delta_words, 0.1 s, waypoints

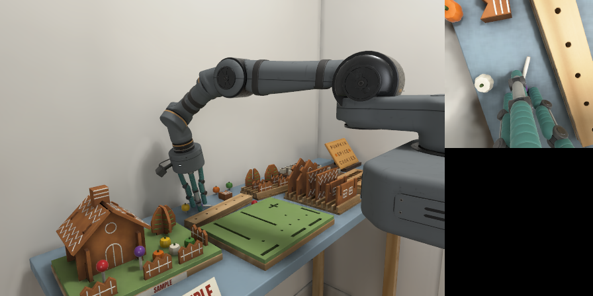R -89 361 920, 15 97 21, 94 -7 -34, 30. Base. Camera 381, -1 19 98, 100 4 0

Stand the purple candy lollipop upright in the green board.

R right 0 tipaway 0 close 15 B500500500
